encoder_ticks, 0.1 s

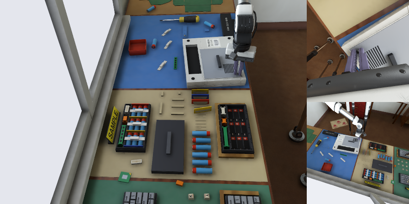R joints 33 105 -112 123 -90 63 -168, 606 158 814, 1 1 -100, 97 -26 0, 8. Torso joints 638. Base. Camera 813 1228 1679, 11 -71 -69, -99 -7 -8
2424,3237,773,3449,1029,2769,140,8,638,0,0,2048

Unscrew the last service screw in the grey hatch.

2424,3237,773,3449,1029,2769,140,23,638,0,0,2048
